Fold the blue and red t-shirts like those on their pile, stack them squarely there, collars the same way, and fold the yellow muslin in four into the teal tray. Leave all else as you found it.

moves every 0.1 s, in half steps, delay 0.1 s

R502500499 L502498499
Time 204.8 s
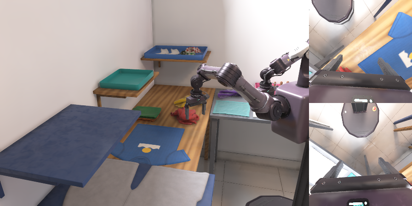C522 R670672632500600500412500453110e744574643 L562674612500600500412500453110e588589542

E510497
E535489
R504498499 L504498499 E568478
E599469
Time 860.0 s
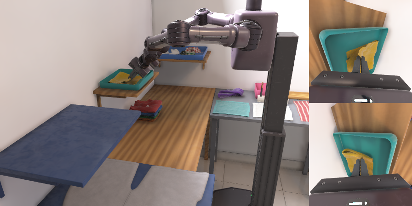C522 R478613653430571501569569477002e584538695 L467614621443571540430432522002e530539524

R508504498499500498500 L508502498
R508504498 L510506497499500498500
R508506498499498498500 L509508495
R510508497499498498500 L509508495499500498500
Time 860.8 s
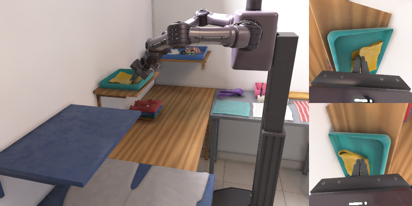C522 R480617652431573500571567477002e584539696 L469617620444573540429433523002e530540523

R506506498 L506504498
L504504499
R502500499
hold
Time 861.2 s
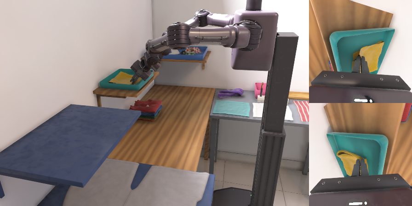C522 R480618652431573500571567477002e584540696 L469618620444573540429433523002e530541523

L504498499
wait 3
R504496501500500500514 L502496499500500500514
R506494500 L502494499
R504494499
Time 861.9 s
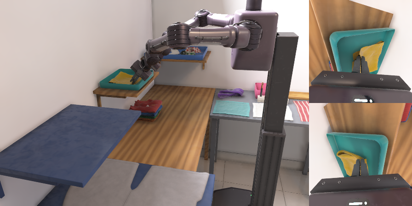C522 R480618652431573500571567477002e584540696 L469618619444573540429433523002e530541523

R502494499 L504496499
hold
hold
hold
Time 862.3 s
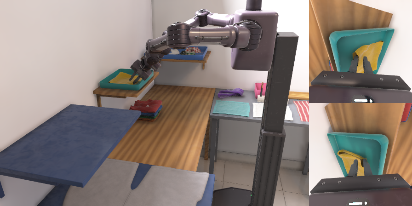C522 R480618652431573500571567477016e584540696 L469618619444573540429433523016e530541523

hold
L502498499
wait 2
R506498498 L506496498
R510496497499500498500 L510496497
R513492496 L513492496
R515490495499500498500 L515490493497500499500
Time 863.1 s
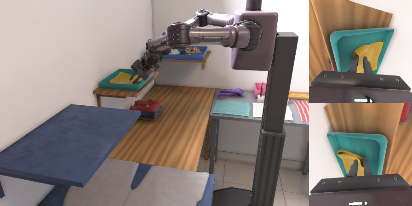C522 R481617651432573500571566477016e584539696 L470617619444573540429433523016e530540523

R517488495499500498500 L517488495e501486504
R517486495499500498500 L517486495499500498500e499486504
R517484495499500496500 L515482495499500496500e501490502
R515482495499500496500 L515482495499498496500
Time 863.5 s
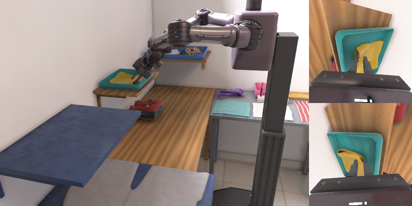C522 R484615651433574500572565477016e586538697 L473615618445574539428434523016e531538522

R511480496499500496500 L513480496499500496500
R511480496499500496500 L511480496499500496500
R510480497e496488495 L510480497
R508478498499500498500e496488495 L508480498499500498500
